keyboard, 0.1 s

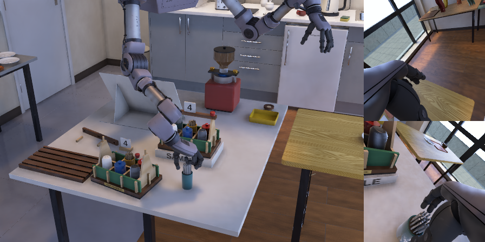R 14 866 1351, 0 100 0, 99 0 15, 55, tips 15 12 124, 24 82 125, 5 82 125, -11 40 66, -27 38 60. L 565 488 1714, -18 98 -4, -55 -7 83, 96, tips 15 12 123, 26 -105 124, 5 -106 125, -16 -106 122, -40 -102 103. Base. Camera 966, 0 44 90, 100 1 0

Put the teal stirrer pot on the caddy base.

R> f9
